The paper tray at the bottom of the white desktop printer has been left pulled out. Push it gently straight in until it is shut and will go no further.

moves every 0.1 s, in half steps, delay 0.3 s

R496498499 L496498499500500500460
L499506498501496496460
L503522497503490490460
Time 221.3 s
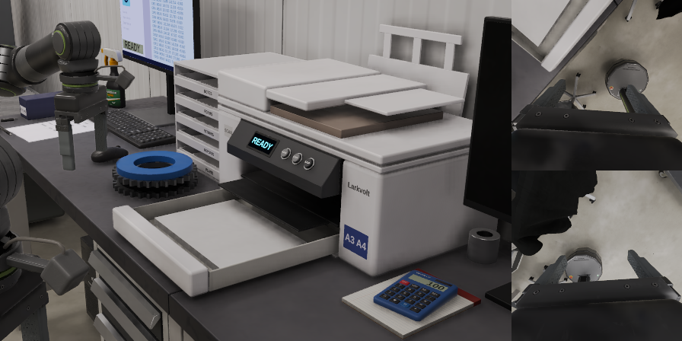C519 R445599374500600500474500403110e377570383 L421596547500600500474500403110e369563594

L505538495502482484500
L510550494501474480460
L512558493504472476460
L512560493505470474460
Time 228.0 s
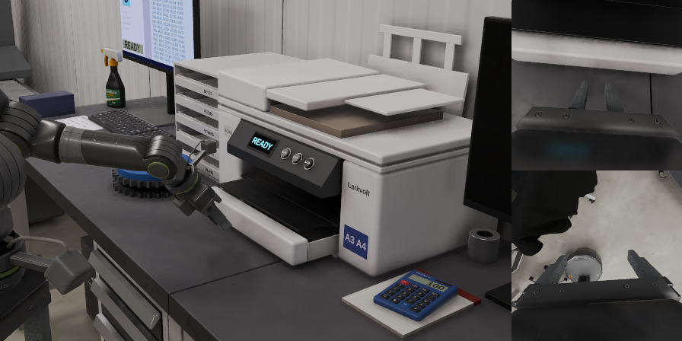C519 R445598374500600500474500403110e377571383 L481640576551579534556500417036e379587562

L491474494500500500530
hold
R494498498 L496496499
hold
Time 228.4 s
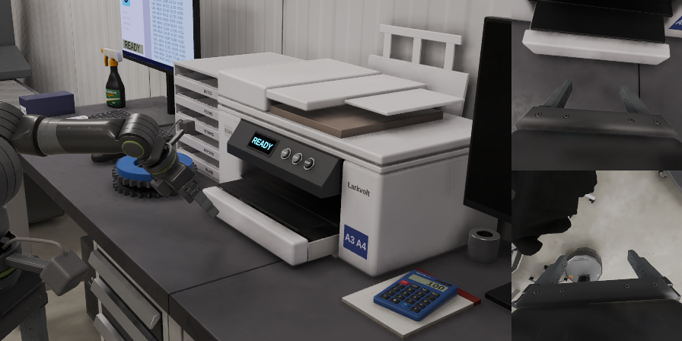C519 R445599374500600500474500403110e377570383 L473628571551579534556500417094e373587567

hold
hold
hold
L497498497
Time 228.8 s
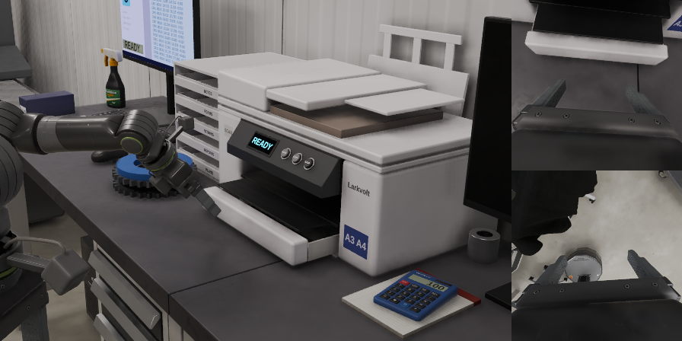C519 R445599374500600500474500403110e377570383 L473627571551579534556500417110e372587568

hold
L497496497
hold
hold
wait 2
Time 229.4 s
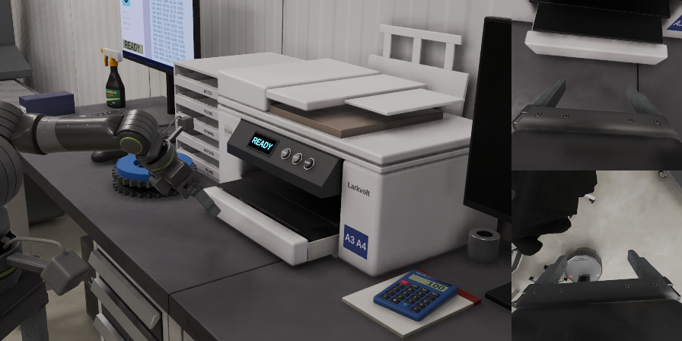C519 R445599374500600500474500403110e377570383 L473627570551579534556500417110e372587568

hold
hold
hold
hold
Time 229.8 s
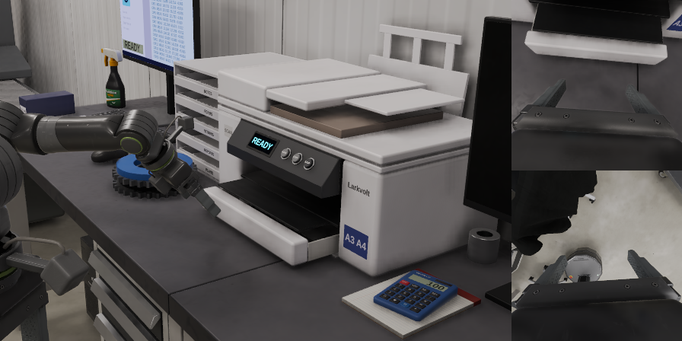C519 R445599374500600500474500403110e377570383 L473627570551579534556500417110e372587568

hold
hold
hold
hold
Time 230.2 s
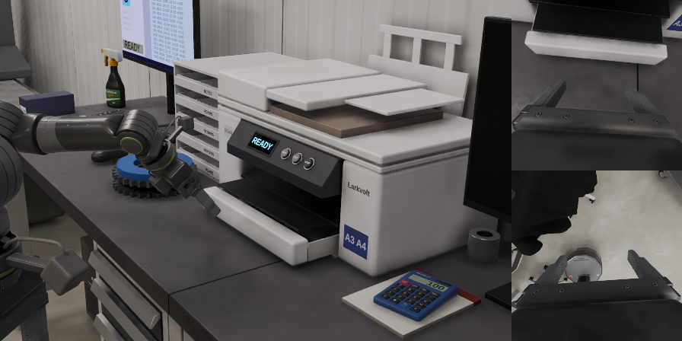C519 R445599374500600500474500403110e377570383 L473627570551579534556500417110e372587568

done
